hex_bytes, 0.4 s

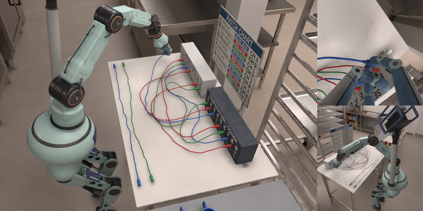R 57 954 1490, 39 90 17, 84 -43 34, 17, tips 0 28 101, 11 2 143, -11 1 143. Base. Camera 1037, 0 68 73, 100 0 0

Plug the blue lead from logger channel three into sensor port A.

7B092D9847E875E95FFB8800800800800800800800800800800800800
